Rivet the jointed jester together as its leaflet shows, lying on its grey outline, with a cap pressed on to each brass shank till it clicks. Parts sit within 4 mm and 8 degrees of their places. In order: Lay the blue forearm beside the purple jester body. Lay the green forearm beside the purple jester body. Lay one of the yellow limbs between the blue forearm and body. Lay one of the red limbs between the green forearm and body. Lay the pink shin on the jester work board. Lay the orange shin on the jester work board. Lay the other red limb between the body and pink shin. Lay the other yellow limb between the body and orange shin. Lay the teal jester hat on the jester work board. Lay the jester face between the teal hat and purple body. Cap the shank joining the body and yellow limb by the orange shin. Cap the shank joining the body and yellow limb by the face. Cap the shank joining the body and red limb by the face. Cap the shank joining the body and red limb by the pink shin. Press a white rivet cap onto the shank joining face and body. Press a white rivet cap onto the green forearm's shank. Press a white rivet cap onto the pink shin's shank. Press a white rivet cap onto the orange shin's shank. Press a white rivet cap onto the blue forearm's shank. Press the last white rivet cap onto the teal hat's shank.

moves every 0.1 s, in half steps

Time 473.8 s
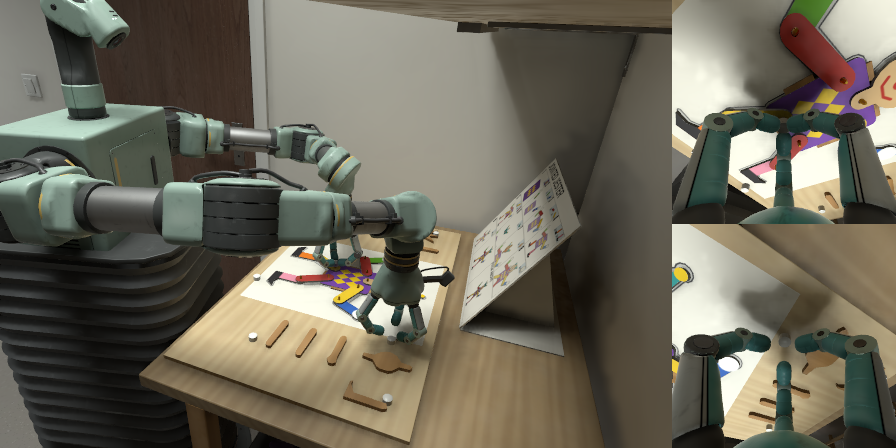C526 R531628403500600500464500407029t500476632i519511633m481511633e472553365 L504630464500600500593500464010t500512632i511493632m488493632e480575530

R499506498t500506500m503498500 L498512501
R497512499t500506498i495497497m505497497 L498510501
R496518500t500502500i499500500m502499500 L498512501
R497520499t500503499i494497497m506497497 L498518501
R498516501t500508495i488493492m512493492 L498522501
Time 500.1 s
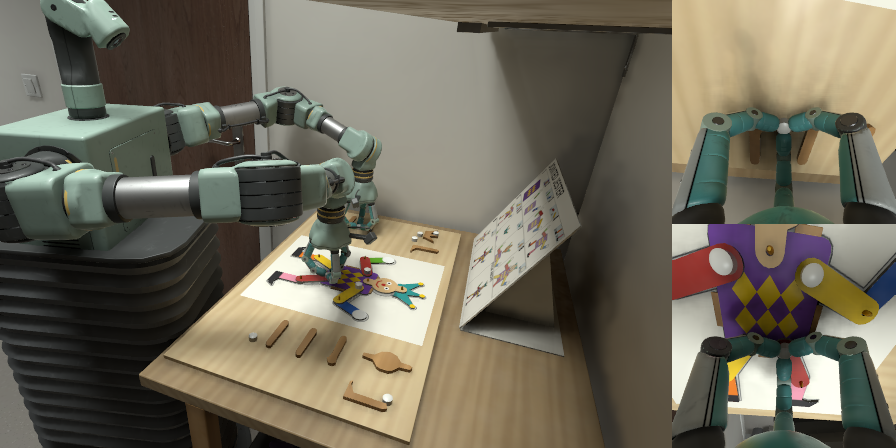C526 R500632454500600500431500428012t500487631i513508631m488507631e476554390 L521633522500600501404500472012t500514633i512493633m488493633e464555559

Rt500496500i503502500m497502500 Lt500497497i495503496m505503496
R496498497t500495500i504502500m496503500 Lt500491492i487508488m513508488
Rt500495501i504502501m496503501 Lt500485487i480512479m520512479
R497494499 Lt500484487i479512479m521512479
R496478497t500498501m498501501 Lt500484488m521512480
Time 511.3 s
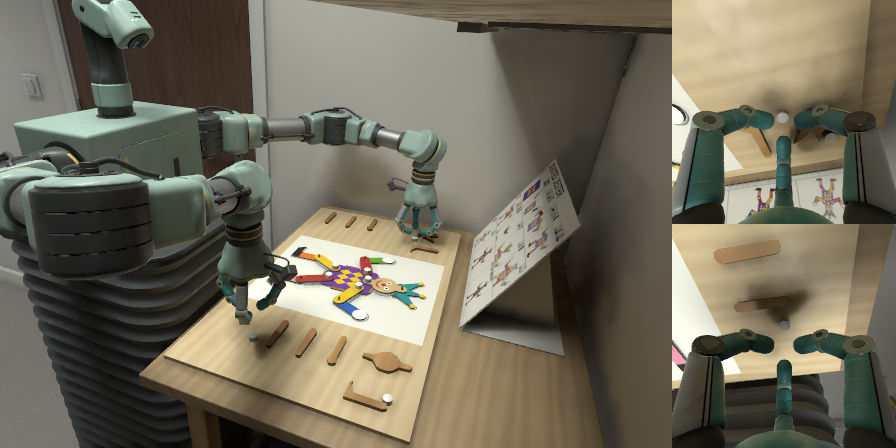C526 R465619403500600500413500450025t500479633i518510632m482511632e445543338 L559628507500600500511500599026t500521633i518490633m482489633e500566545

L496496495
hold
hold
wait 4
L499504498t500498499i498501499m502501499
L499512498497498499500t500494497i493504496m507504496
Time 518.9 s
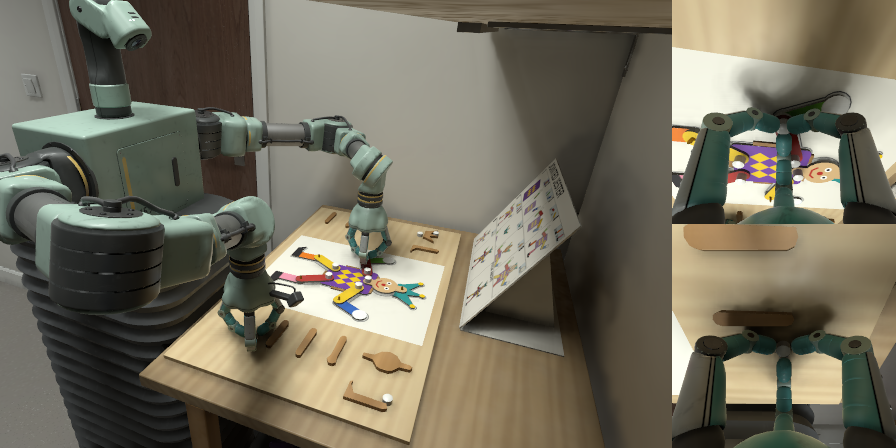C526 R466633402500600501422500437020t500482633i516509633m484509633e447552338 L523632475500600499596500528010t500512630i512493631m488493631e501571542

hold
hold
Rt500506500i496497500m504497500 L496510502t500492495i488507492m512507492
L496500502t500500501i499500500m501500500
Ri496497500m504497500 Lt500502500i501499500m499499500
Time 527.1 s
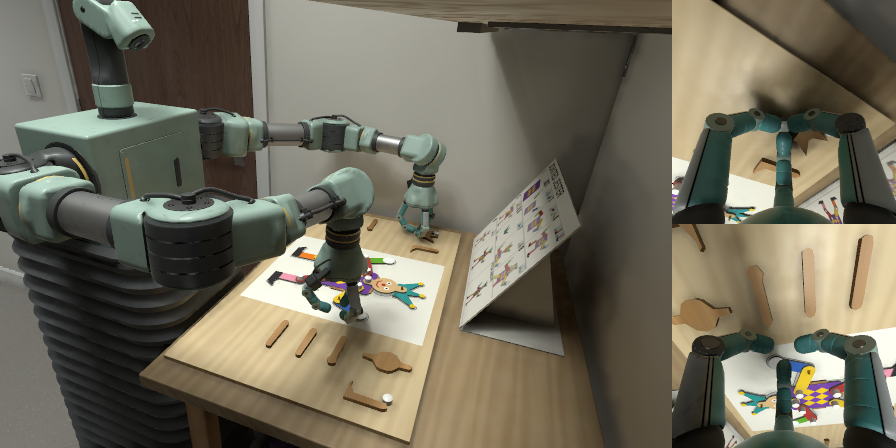C526 R507622406499600500453500588026t500479633i518511633m482510633e460556355 L562632515500600500578500563010t500513632i511494632m488493633e498571547

R558500371499514498500
R558500371500516500500
R556504376499516498500
R553506384499518498500
R545510399499516498500
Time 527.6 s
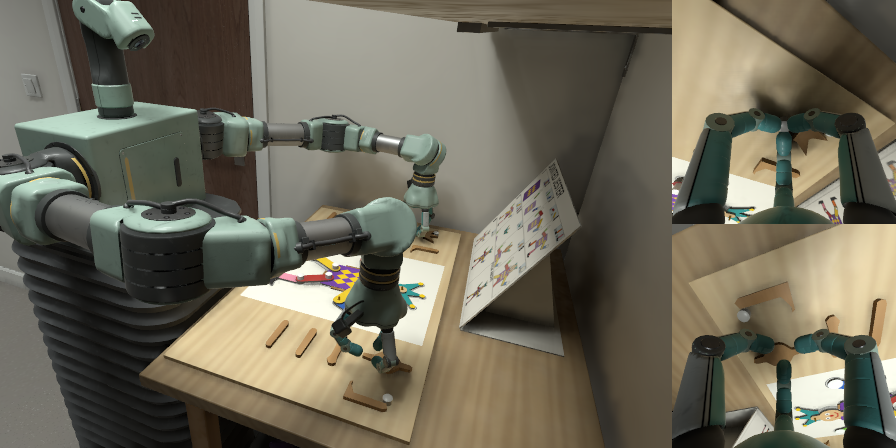C526 R520623379499600500464499593026t500479633i518511633m482510633e456557349 L562632515500600500578500563010t500513632i511494632m488493633e498571547

R537512414499516498500
R525516437499514498500
R515518457499512498500
R508514479
hold
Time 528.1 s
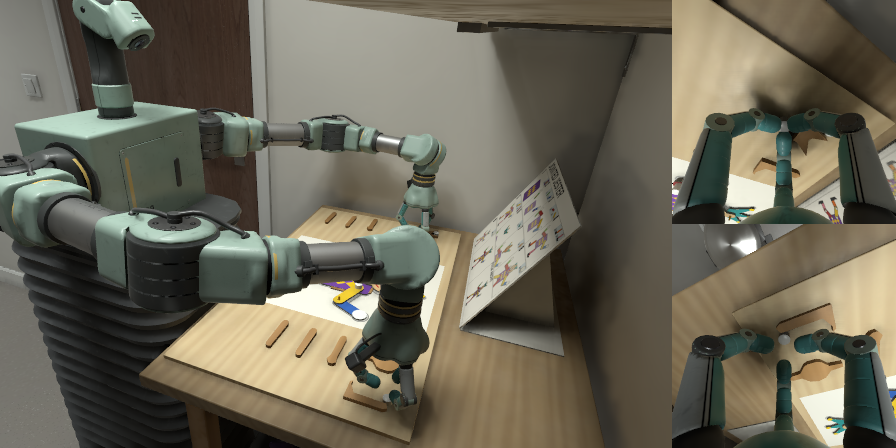C526 R525626368500600500472500596026t500479633i518511633m482510633e456560349 L562632515500600500578500563010t500513632i511494632m488493633e498571547

hold
hold
Li496502498m505504496
hold
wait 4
L497498499t500498499i498501499m503502498
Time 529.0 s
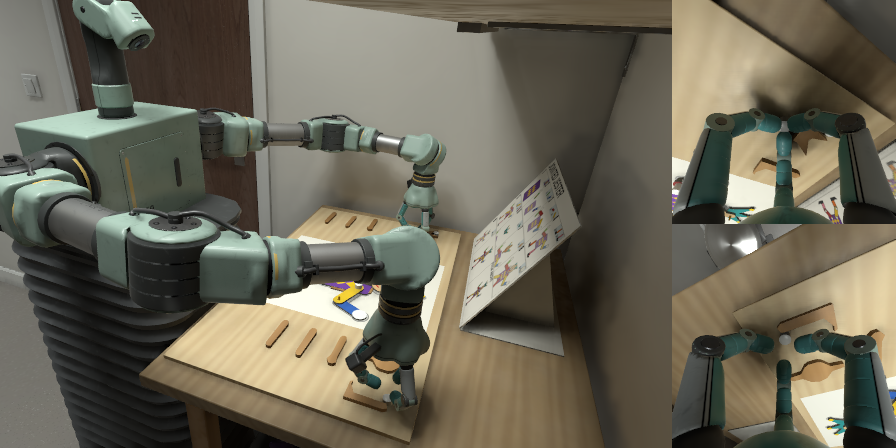C526 R525627368500600500472500596026t500479633i518511633m482510633e457560350 L562632515500600500578500563010t500513632i511494633m488493633e498571547

Lt500499500i499500500m501500500
Lt500502500i501499500m499499500
Lt500503500i503498500m497498500
Lt500505500i504498500m496498500
L497498499i505497500
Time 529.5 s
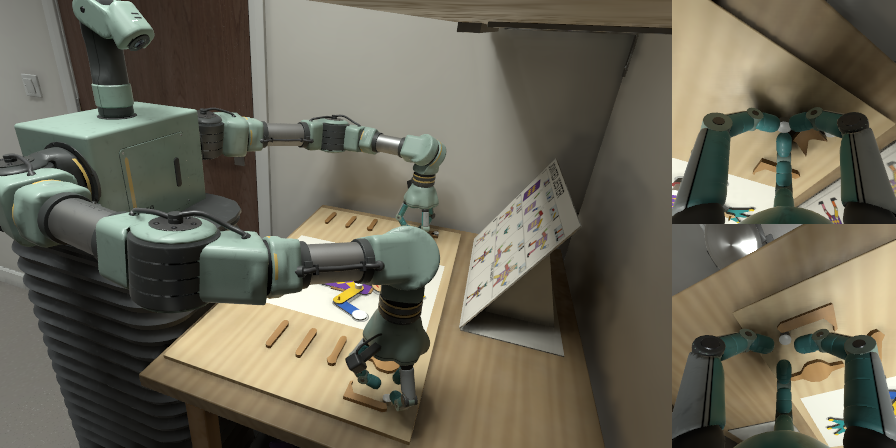C526 R525627368500600500472500596026t500479633i518511633m482510633e457560350 L562633515500600500578500563015t500516633i513493633m486492633e498571547

L496500497
L496500497i502499500
L496500497
L497498499
hold
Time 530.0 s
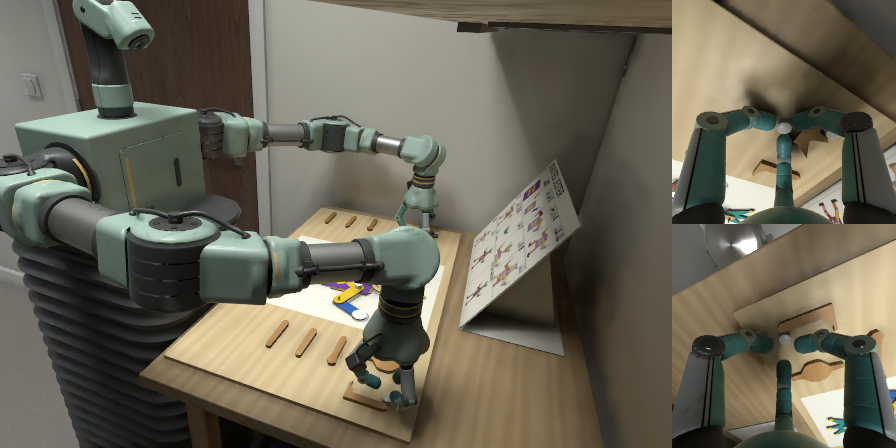C526 R525627368500600500472500596026t500479633i518511633m482510633e457560350 L562633515500600500578500563020t500518633i516491633m484491633e498572547

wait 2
Lt500495500i496502500m505502500
hold
Lt500495500i496502500m505503500
Lt500496500i496503500m505503500
Lt500497497i495503496m505503496
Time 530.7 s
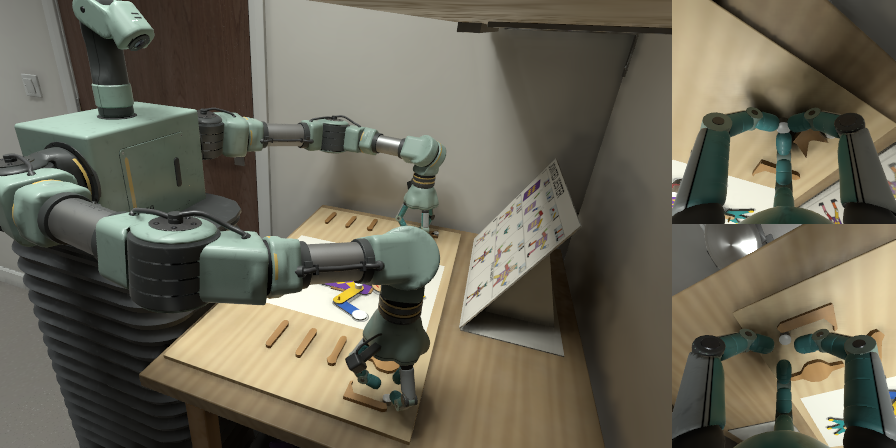C526 R525627368500600500472500596026t500479633i518511633m482510633e457560350 L562633515500600500578500563011t500513633i513493634m488493634e498572547

Lt500491493i486508489m514508488
Lt500485487i479512480m521512479
Lt500484487i478512480m521512479
hold
L497494499
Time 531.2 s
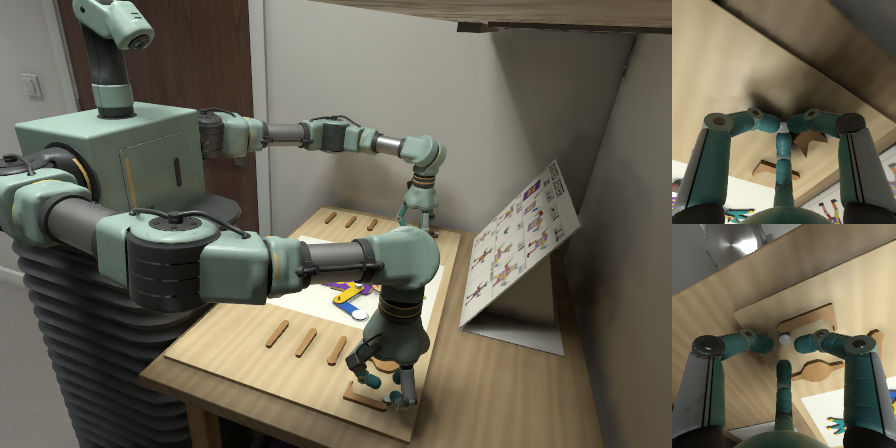C526 R525627368500600500472500596026t500479633i518511633m482510633e457560350 L562633515500600500578500563010t500513632i512493632m489493632e498572547

L494486496
L490472494i479512480
L475462481
L455460461
L428466441
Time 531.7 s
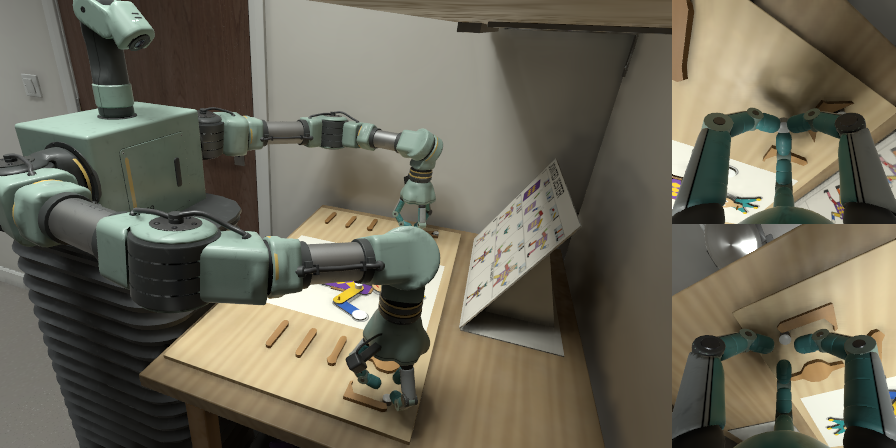C526 R525627368500600500472500596026t500479633i518511633m482510633e457560350 L557628510500600500578500563010t500513632i512493632m489494632e497569549

L410474427
L397482423
L390488422
L384492424
L382494428
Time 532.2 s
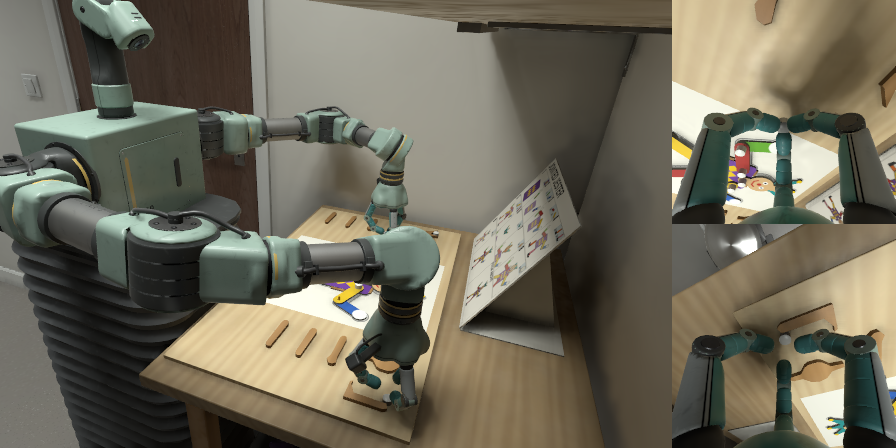C526 R525627368500600500472500596026t500479633i518511633m482510633e457560350 L535625494501600500578499563010t500513632i512493632m489494632e495567553

L378496434
L378496438
L376498444
L378500447
L386500455
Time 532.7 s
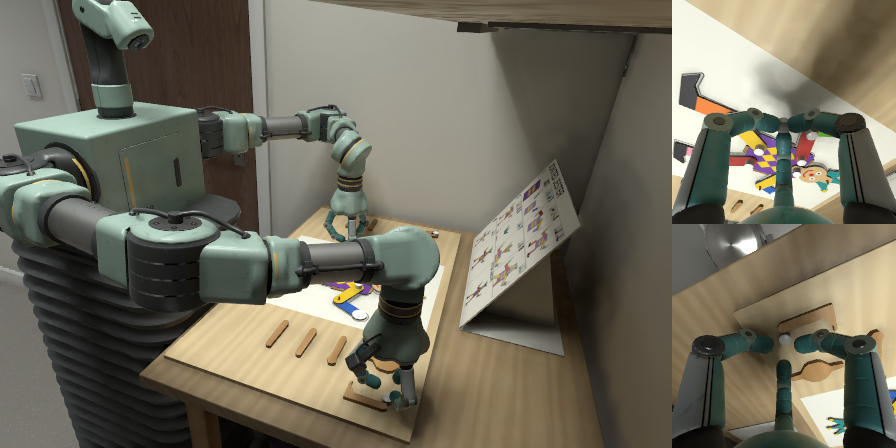C526 R525627368500600500472500596026t500479633i518511633m482510633e457560350 L509625482501600500578499563010t500513632i512493632m489494632e496565551

L399500464
L416500473
L434502483
L456500487
L477500493
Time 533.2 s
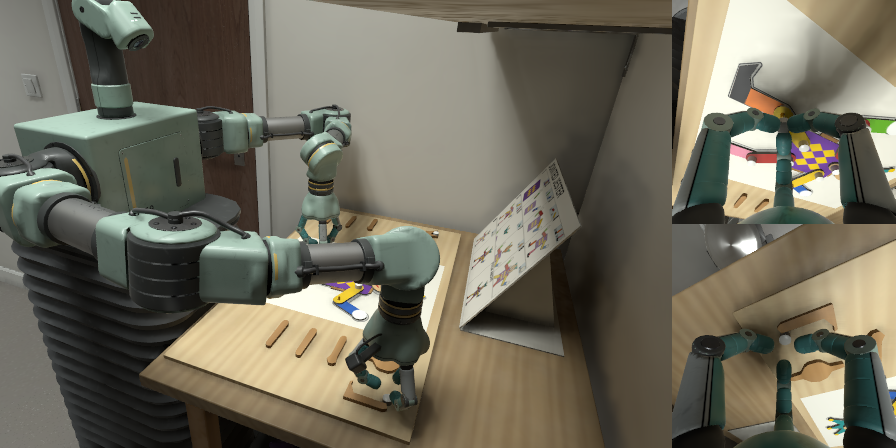C526 R525627368500600500472500596026t500479633i518511633m482510633e457560350 L494625477500600500578500563010t500513632i512493632m489494632e499564547

L489498496
hold
hold
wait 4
R496504500t500501499i499499499m502499499 L501506497
R496512500501500502500t500503499i496497498m504497498 L503514496
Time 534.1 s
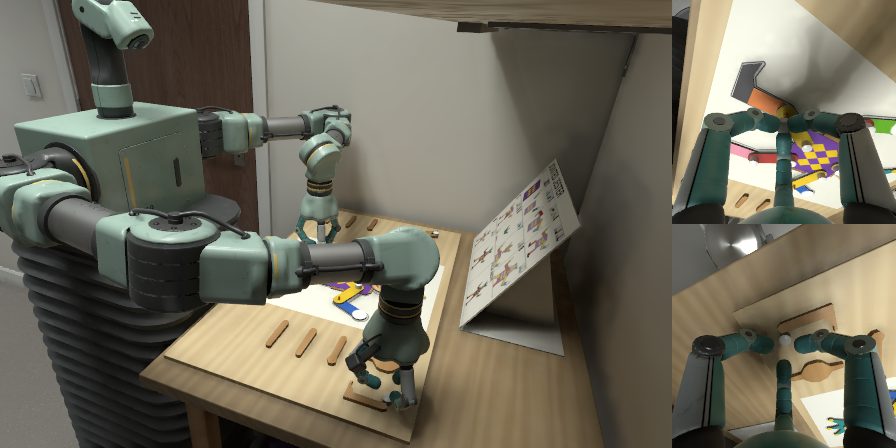C526 R525627368500600500472500596024t500480632i518510632m483510632e457560350 L493626476500600500578500563010t500513632i512493632m489494632e499564546

R496522500t500501500i499499500m501499500 L503518496
R498524501t500502499i497498498m503498498 L501514497
R496522502t500499501i501501501m499501501 L497512499
R496514500t500501499i498499499m502499499 L497510499
R496506500t500503499i496498498m504498498 L496512500
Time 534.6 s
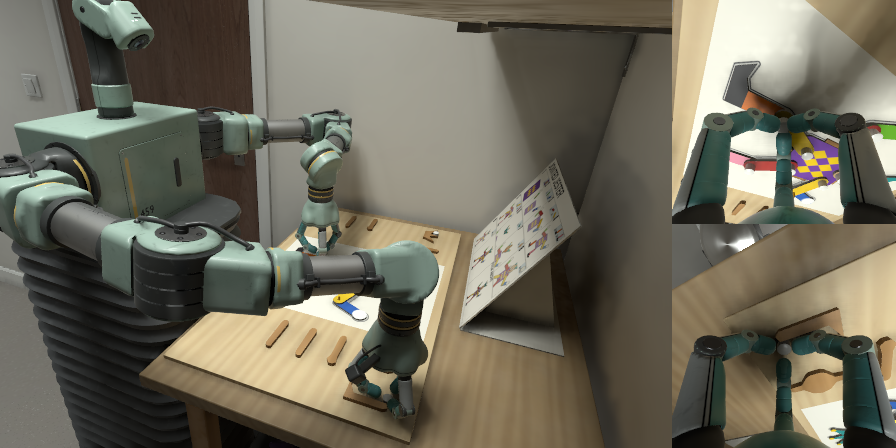C526 R525632368499600500472499596019t500482632i515509631m485508631e457563350 L494630476500600500578500563010t500513632i512493632m489494632e499567546

Rt500500501i501501501m499501501 L497512499
Ri501501502 L497512499
R497498499 L498512501
L498516501
L497520499
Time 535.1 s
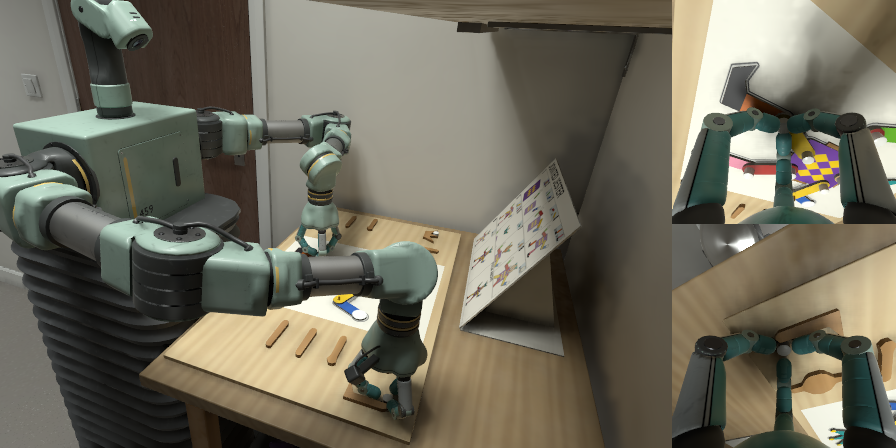C526 R525632368499600500472499596021t500482633i516509633m484509632e457563350 L494631476500600500578500563010t500513631i512493631m489493632e499568546

hold
hold
hold
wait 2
Rt500506500i495497500m504497500 L496508502t500492495i488507492m512507492
L496500502t500500501i499500500m501500500
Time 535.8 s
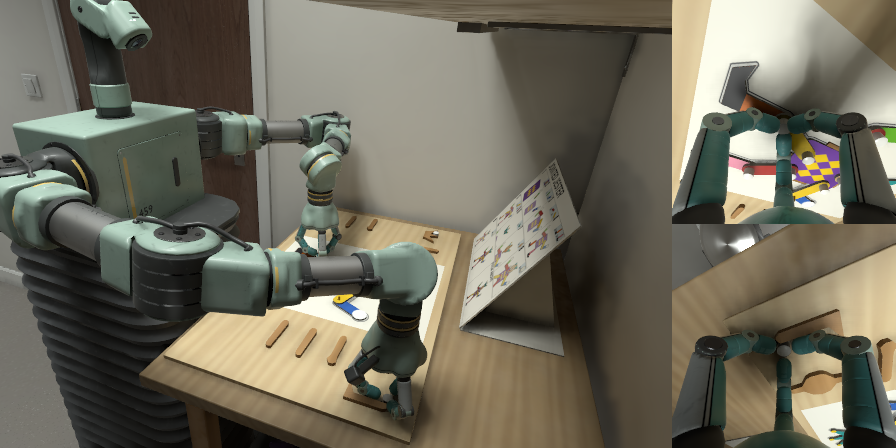C526 R525632368499600500472499596019t500483633i515509633m484509633e457563351 L494632476501600500578500563010t500513631i512493631m489493631e499569546

Rm504497500 L496498502t500502500i501500500m499499500
Rt500505500i495497500m505498500 Lt500503500i502499500m498499500
Rt500505500i499500500m500501500 Lt500504500i503498500m497498500
Rt500501499i497499498m502499499 Lt500505500i504497500m495497500
Rt500502497i495497495m505497496 Lt500504501i504498501m495497501
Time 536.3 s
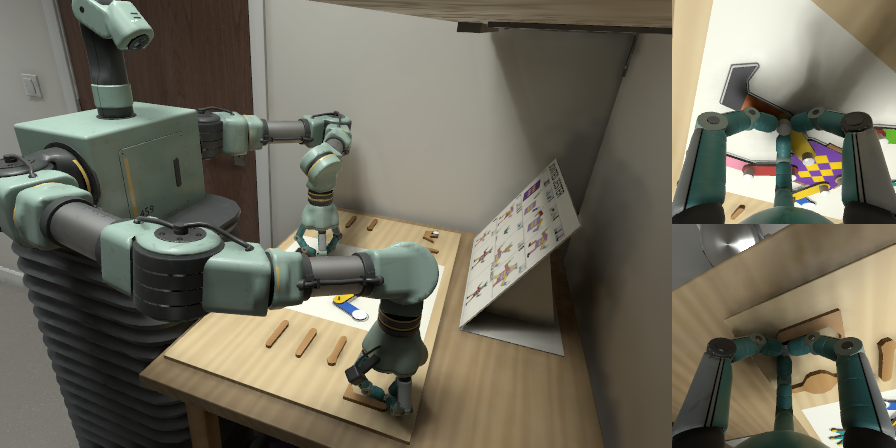C526 R525632368499600500472499596010t500489634i511507634m487508633e457563350 L494632476500600500578500563018t500518631i515491631m485491631e499568546

L499494498t500503501
L502478499i502499501
R498498501i495498497 L508462503t500501501i501499501
R501498506 L531454514500498500500
R505496511 L558458528500494500500
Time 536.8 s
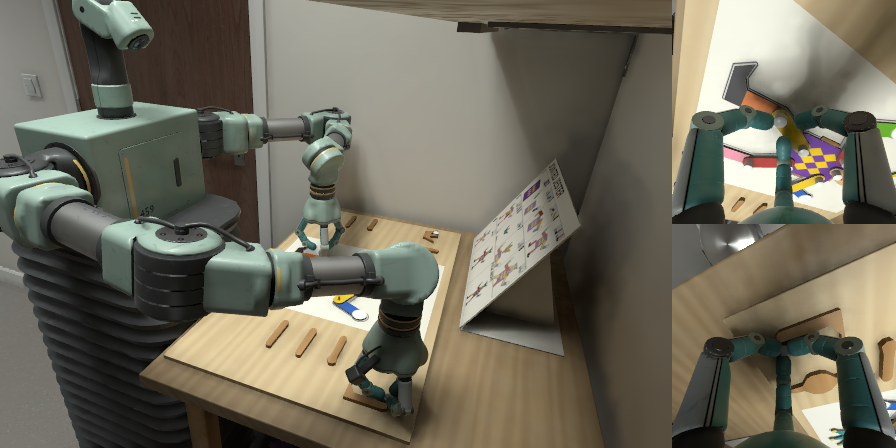C526 R525632368499600500472499596010t500488633i511506633m487507633e457563351 L496627477500600500578500563025t500521633i518490632m482489632e499565547

L589466542500488500500
R501498506 L609474552500486500500
L620482558500484500500
L623488559500484500500
L623492559501484497500
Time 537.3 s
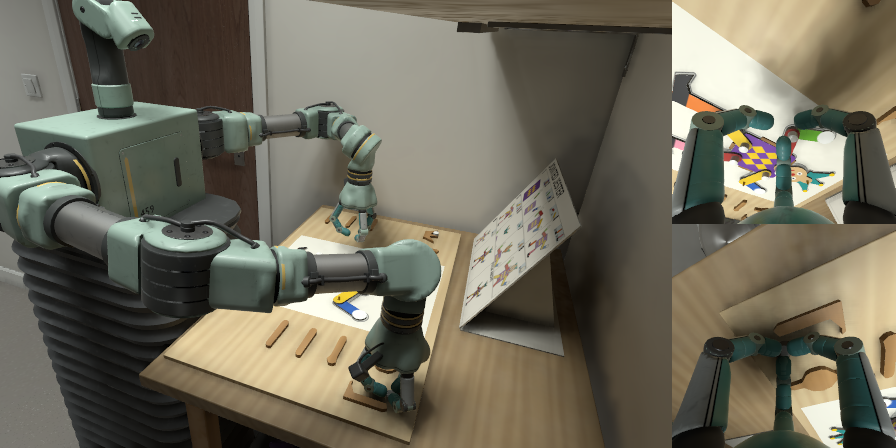C526 R526632370499600500472499596010t500488633i511506633m487507633e458563352 L519622488499600500571501571026t500521633i518489632m482489632e494563554

L623494559501486497500
L626496560501486497500
L625498558501486497500
L625500558501486497500
L622502557502484499500
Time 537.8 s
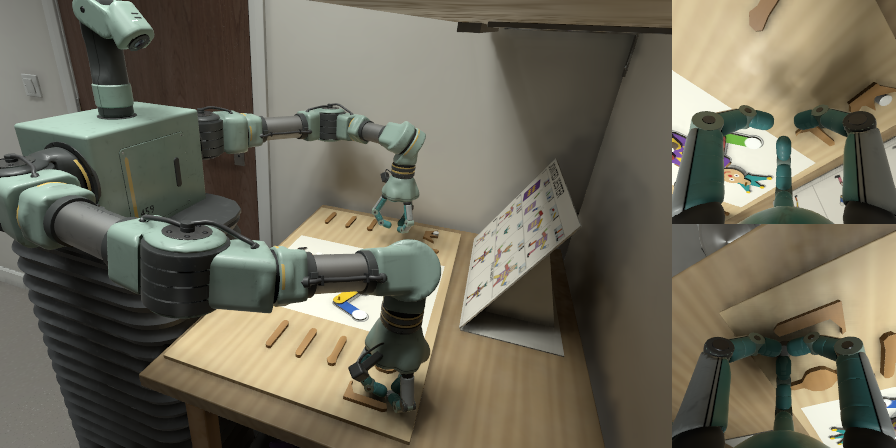C526 R526632370499600500472499596010t500488633i511506633m487507633e458563352 L547622501499600500563501578026t500521633i518489632m482489632e496565551

L619502554502484499500
L611506552501482497500
L597508545501484497500
L580512537501484497500
Ri495499497m506497496 L556516524501486497500
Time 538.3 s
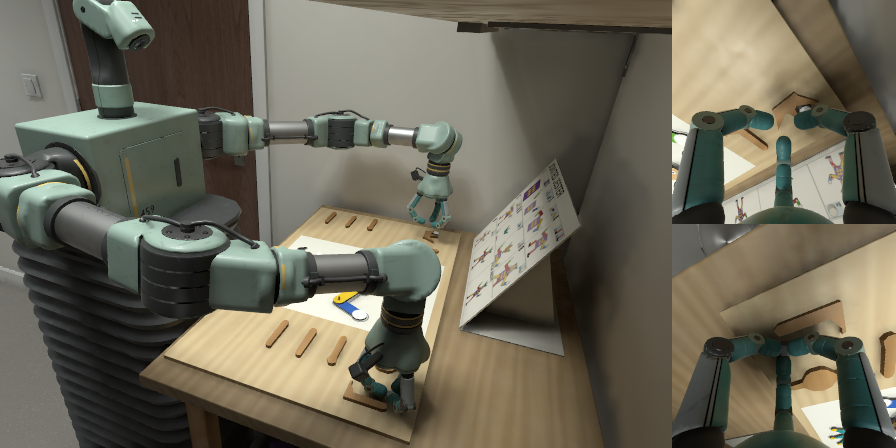C526 R526632370499600500472499596010t500488633i511506633m487507633e458563352 L571624512498600499553502585026t500521633i518489632m482489632e504566536

L536518516503488496500
L517512508
hold
hold
hold
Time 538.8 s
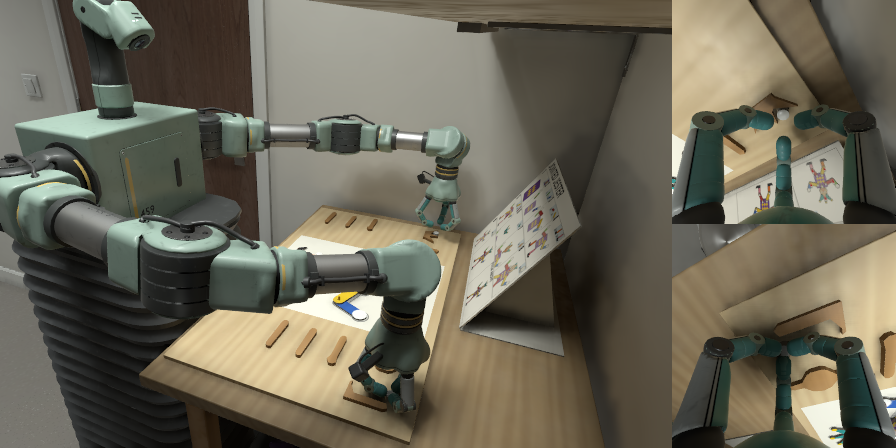C526 R526632370499600500472499596010t500488633i511506633m487507633e458563352 L576627515500600500548500588026t500521633i518489632m482489632e506568530

hold
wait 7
Rt500501499i497500499m503498498
R497498499t500500501i499500500m501500500
Rt500498500i501501500m499501500
Rt500497500i503502500m497502500 L495496498
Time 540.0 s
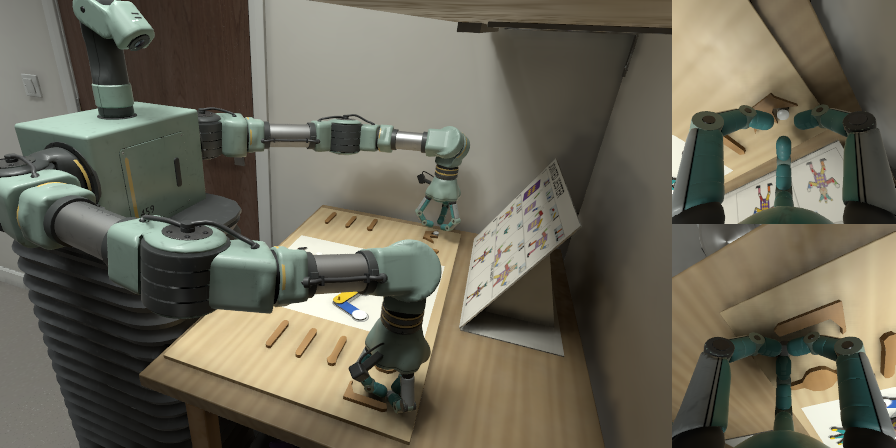C526 R526632370499600500472499596010t500488633i511506633m487507633e458563352 L576627515500600500548500588026t500521633i518489632m482489632e506568530

Rt500495500i504502500m496502500
R496500500t500496500i504502500m496502500
R496500500t500497500m499501500
R496502500
hold
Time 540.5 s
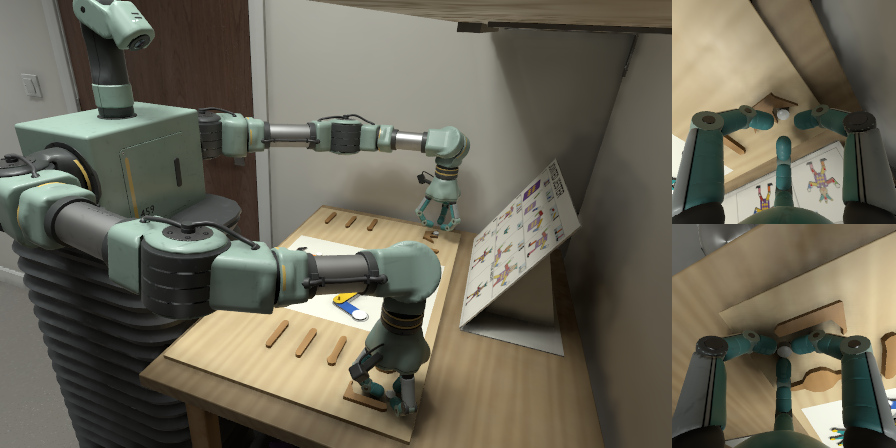C526 R526633370499600500472499596020t500482633i516509633m484509633e458564352 L576627515500600500548500588026t500521633i518489632m482489632e506568530

hold
hold
Rt500505500i496498500m504498500
Rt500506500i495498500
Ri495498500m505498500
Rt500505500i495497500m505497500
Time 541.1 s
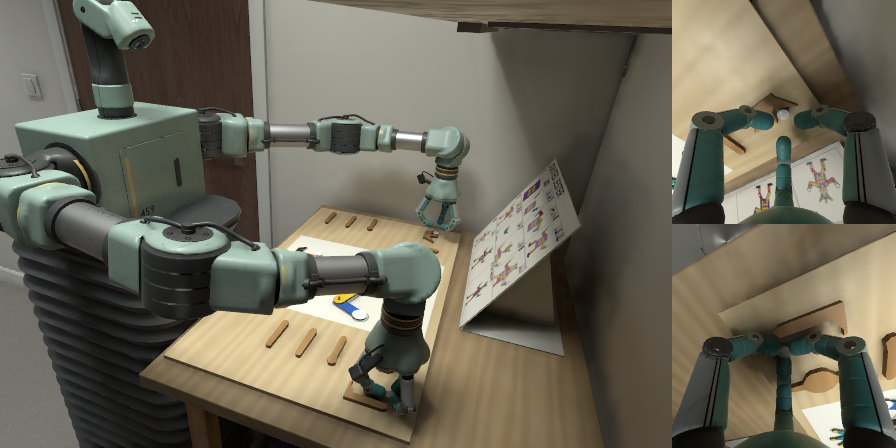C526 R526633370499600500472499596012t500487633i513507633m487508633e458564352 L576627515500600500548500588026t500521633i518489632m482489632e506568530

Rt500503497i495497496m505497496
Rt500509492i486492488m513492488
Rt500512490i483491484m517490485
Rt500510492i486492488m514492488
Ri485492488m515492488
Rt500511492i485492487
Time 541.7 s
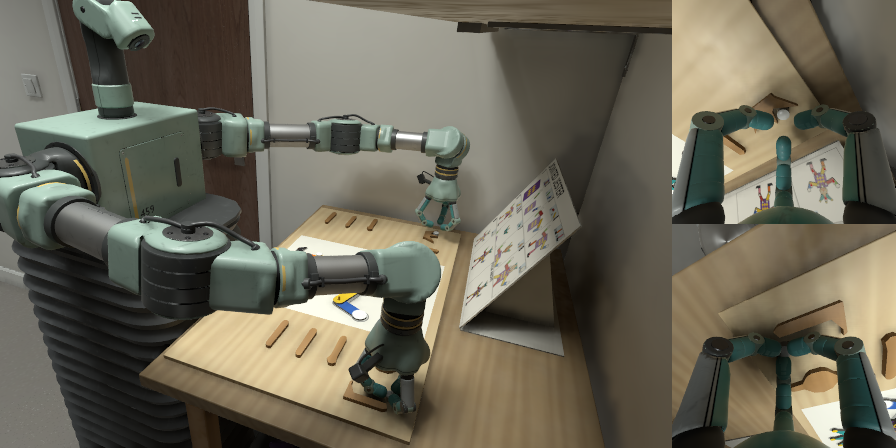C526 R526633370499600500472499596010t500488632i511506632m488506632e458564352 L576627515500600500548500588026t500521633i518489632m482489632e506568530

R496494500i484491487m516491487
R495482503t500512491i483491486m517491486
R492466511
R484458536499498498500t500513490i482490484m518490484
R475460565499496498500
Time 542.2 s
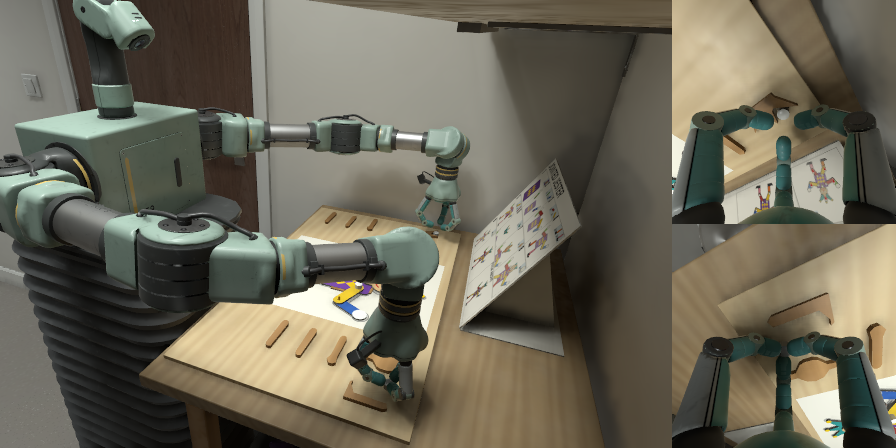C526 R525628374500600500471500596010t500488632i511506632m488506632e458561351 L576627515500600500548500588026t500521633i518489632m482489632e506568530

R467470593500494500500t500514489i481490483m519490483
R462478611500494500500
R458488622500494500500i480489482m520489482
R457492624500494500500t500515488i480489481m521489481
R457496624501494502500i479489480
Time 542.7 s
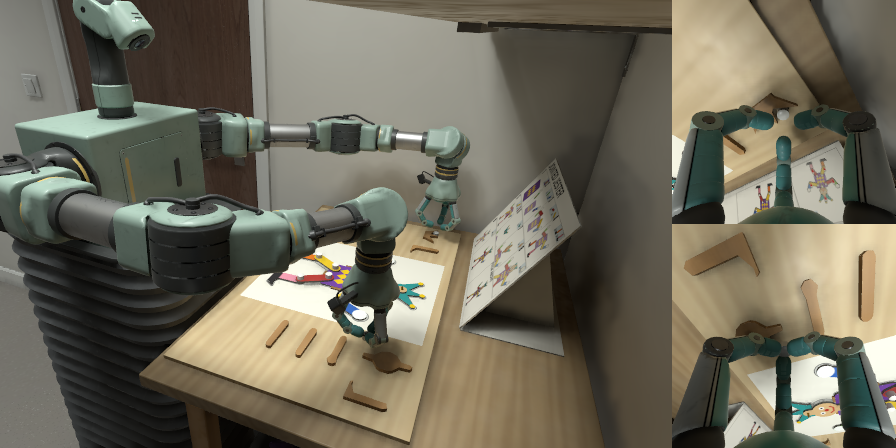C526 R517625398500600499467501594010t500488632i511506632m488506632e460558355 L576627515500600500548500588026t500521633i518489632m482489632e506568530

R457496624501494502500t500516487i479488480m522488480
R457498620501494502500
R459500615502494499500
R464500601502494499500
R469500588502492499500
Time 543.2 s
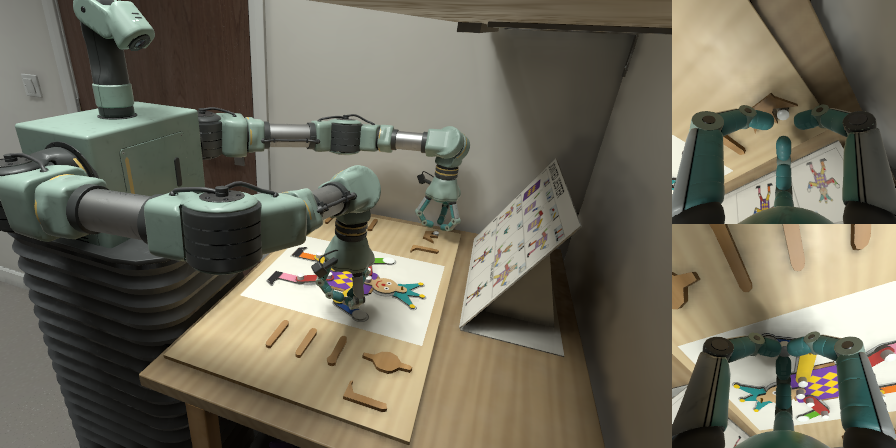C526 R509625424500600500463500593010t500488632i511506632m488506632e465559367 L576627515500600500548500588026t500521633i518489632m482489632e506568530

R476500567
R481502549500494500500
R489502527
hold
hold
